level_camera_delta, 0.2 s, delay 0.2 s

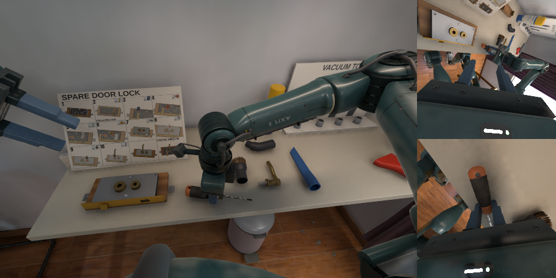R 13 416 254, 0 100 0, 12 0 99, 22. L -249 192 234, 68 71 18, 69 -70 18, 48. Base. Head -14 41. Camera 441, 0 66 75, 100 0 0

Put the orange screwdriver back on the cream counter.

R500514499500500500478 L500500500
